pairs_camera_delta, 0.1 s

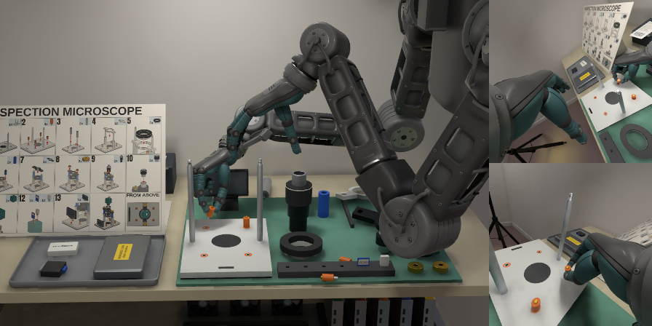R -73 97 1549, 1 100 -9, -87 -4 -49, 2, tips 15 36 124, 16 60 125, 7 45 66, -10 41 59. L 39 -28 1319, 1 94 35, 100 -1 1, 96, tips 15 12 123, 21 -106 124, 4 -106 125, -13 -107 122. Base. Camera 701, -1 -94 -35

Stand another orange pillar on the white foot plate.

R: position x=-5 y=-2 z=+0 rotation rx=-4.6 ry=+7.5 rz=-4.4 grip=-2 thumb thumb_x=+0 thumb_y=+5 thumb_z=-1 index index_x=+0 index_y=-6 index_z=-1 middle middle_x=+0 middle_y=+0 middle_z=+0 ring ring_x=+0 ring_y=+0 ring_z=+0 | L: position x=+0 y=+0 z=+0
